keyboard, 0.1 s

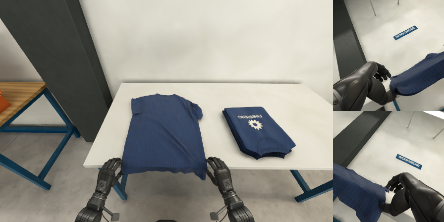R 206 664 310, -30 50 81, -5 -86 51, 42, tips 15 18 125, 21 75 126, 4 75 125, -13 76 122, -27 78 110. L -226 668 309, 27 49 83, -5 87 -49, 42, tips 15 -18 125, 21 -75 126, 4 -75 125, -12 -76 122, -27 -78 109. Base. Head 0 43. Camera 686, 0 68 73, 100 0 0

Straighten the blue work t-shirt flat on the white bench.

R> w1
